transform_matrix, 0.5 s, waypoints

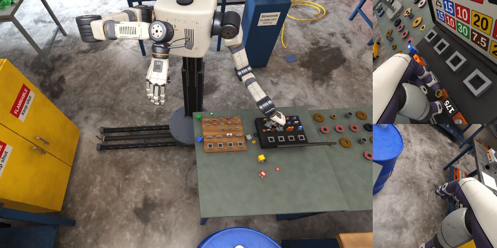R 518 18 1380, 0 0 -100, 100 0 0, 96, tips 15 -12 123, 21 106 124, 4 106 125, -13 107 122, -28 104 102. L 340 574 956, 0 -1 -100, 6 -100 1, 7, tips 10 -31 125, 16 -62 126, 6 -43 74, -10 -40 66, -21 -39 59. Base. Camera 1008 240 2019, -48 -14 -86, -22 98 -4
right matrix: 0.001 1.000 0.002 0.518 1.000 -0.001 0.001 0.018 0.001 0.002 -1.000 1.380; gripper: 0.096; thumb: 0.015 -0.012 0.123; index: 0.021 0.106 0.124; middle: 0.004 0.106 0.125; ring: -0.013 0.107 0.122; little: -0.028 0.104 0.102
left matrix: 0.998 0.062 0.003 0.340 0.062 -0.998 -0.012 0.574 0.002 0.012 -1.000 0.956; gripper: 0.007; thumb: 0.010 -0.031 0.125; index: 0.016 -0.062 0.126; middle: 0.006 -0.043 0.074; ring: -0.010 -0.040 0.066; little: -0.021 -0.039 0.059
base: 0.000 0.000 0.000

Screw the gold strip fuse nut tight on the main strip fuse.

right matrix: 0.001 1.000 0.000 0.521 1.000 -0.001 0.000 0.019 0.000 0.000 -1.000 1.380
left matrix: 0.951 -0.310 0.005 0.344 -0.310 -0.951 -0.007 0.576 0.007 0.005 -1.000 0.953; gripper: 0.000; thumb: 0.015 -0.041 0.124; index: 0.015 -0.059 0.125; middle: 0.006 -0.044 0.074; little: -0.021 -0.039 0.060
